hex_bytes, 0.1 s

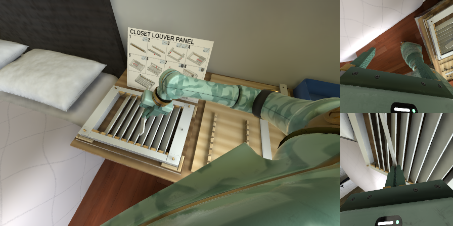R -99 491 320, -53 85 1, 85 53 0, 4. L -522 146 33, 0 100 0, 88 0 47, 110. Base. Head -28 56. Camera 1393, 0 83 56, 100 0 0

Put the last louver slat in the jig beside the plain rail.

8047068AF871849871FFF800800800800800800000800800800800800
